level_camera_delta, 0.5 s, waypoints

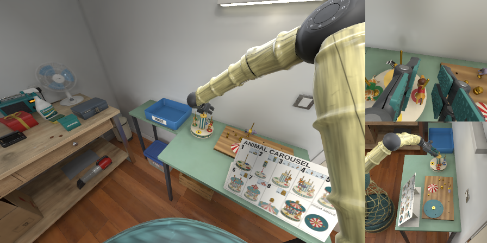R 183 462 717, 51 64 58, 75 0 -66, 30. Camera 710, 0 62 78, 100 0 0

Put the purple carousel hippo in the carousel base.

R680513439502472498500
